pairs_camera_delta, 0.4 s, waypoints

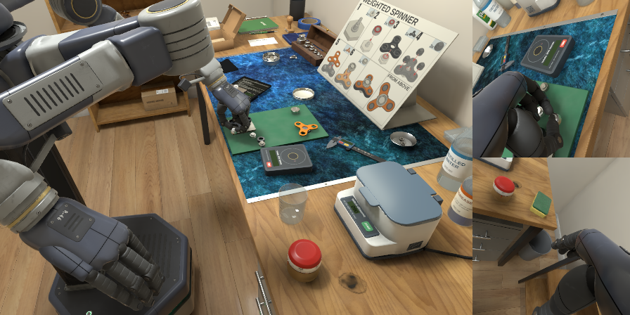R -164 157 457, 5 76 65, 96 14 -23, 96, tips 15 -12 123, 21 106 124, 4 106 125, -13 107 122, -28 104 102. L -4 -76 948, 5 76 65, -87 -29 40, 2, tips 18 -34 106, 18 -57 108, 7 -44 65, -10 -42 58, -21 -41 52. Base. Camera 594, -5 -76 -65

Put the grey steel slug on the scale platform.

R: position x=+0 y=+0 z=+0 | L: position x=-25 y=-105 z=+118 rotation rx=-0.5 ry=-8.8 rz=-7.1 grip=-2 thumb thumb_x=+1 thumb_y=-4 thumb_z=-2 index index_x=+0 index_y=+3 index_z=-1 middle middle_x=+0 middle_y=+0 middle_z=-1 ring ring_x=+0 ring_y=+0 ring_z=+1 little little_x=+0 little_y=+1 little_z=+0 | base forward=+0 left=+0 turn_left=+0.0
